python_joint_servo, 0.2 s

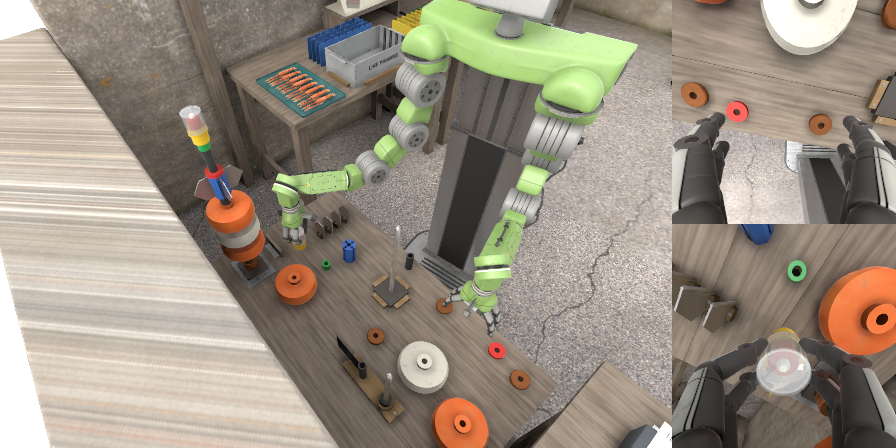R joints 25 7 31 68 129 135 81, 494 -391 134, -1 0 -100, 91 41 -1, 32, tips 19 -24 146, 18 24 146, -18 23 146, -18 -24 146. L joints 8 -36 64 81 54 -140 136, 389 243 159, 0 0 -100, 0 -100 0, 126, tips 18 74 147, 18 -74 147, -18 -74 147, -18 74 147. Torso joints 626. Base. Camera 1008 328 1235, -45 -45 -77, -66 75 -6
right.servo_j([0.435, 0.127, 0.541, 1.187, 2.255, 2.359, 1.405])
right.gripper.move(0.032)
right.move_thumb(0.019, -0.024, 0.146)
right.move_index(0.018, 0.024, 0.146)
right.move_middle(-0.018, 0.023, 0.146)
right.move_ring(-0.018, -0.024, 0.146)
left.servo_j([0.147, -0.630, 1.115, 1.421, 0.946, -2.450, 2.370])
left.gripper.move(0.126)
left.move_thumb(0.018, 0.074, 0.147)
left.move_index(0.018, -0.074, 0.147)
left.move_middle(-0.018, -0.074, 0.147)
left.move_ring(-0.018, 0.074, 0.147)
torso.move(0.626)
base.move(0.000, 0.000, 0.000)

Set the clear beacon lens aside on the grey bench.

right.servo_j([0.435, 0.125, 0.543, 1.188, 2.252, 2.362, 1.403])
right.gripper.move(0.017)
right.move_thumb(0.019, -0.004, 0.138)
right.move_index(0.018, -0.006, 0.133)
right.move_middle(-0.018, -0.007, 0.133)
right.move_ring(-0.018, 0.007, 0.133)
left.servo_j([0.147, -0.632, 1.115, 1.423, 0.946, -2.450, 2.370])
base.move(-0.003, 0.001, -0.003)
